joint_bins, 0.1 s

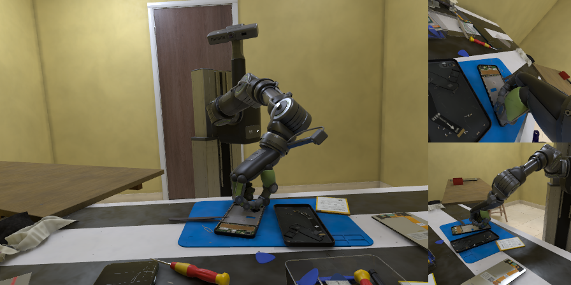R joints 112 15 -38 47 -9 -63 97, 509 -529 10, 7 -6 -100, -47 -88 2, 0, tips 18 43 97, 22 57 95, 7 50 71, -12 46 63, -26 44 58. Torso joints 573. Camera 814 -928 213, -71 69 -12, 70 71 -5

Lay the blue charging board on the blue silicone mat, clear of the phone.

129 128 128 128 128 128 128 0 128 124 129 127 133 129 128 128 128 128 128 128 128 128 128 128
